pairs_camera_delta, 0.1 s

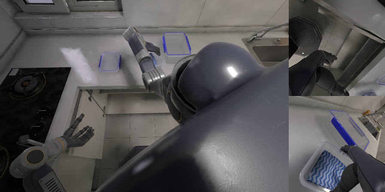R 26 -279 858, 0 49 87, 90 -38 21, 96, tips 16 -26 115, 21 118 116, 4 118 117, -13 119 114, -28 111 98. L -281 128 578, 39 -66 65, 9 -67 -74, 96, tips 15 9 124, 21 -103 125, 4 -102 125, -12 -103 122, -28 -100 105. Camera 1453, 0 -49 -87

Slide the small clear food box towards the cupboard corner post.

R: position x=+0 y=+2 z=+2 rotation rx=-0.2 ry=+0.0 rz=+0.1 thumb thumb_x=+0 thumb_y=+32 thumb_z=+9 index index_x=+0 index_y=-24 index_z=+8 middle middle_x=+0 middle_y=-12 middle_z=+4 ring ring_x=+0 ring_y=-5 ring_z=+2 little little_x=+0 little_y=-3 little_z=+2 | L: position x=+0 y=+0 z=+0 thumb thumb_x=+0 thumb_y=+0 thumb_z=+0 index index_x=+0 index_y=+0 index_z=+0 ring ring_x=+0 ring_y=+0 ring_z=+0 little little_x=+0 little_y=-2 little_z=+0
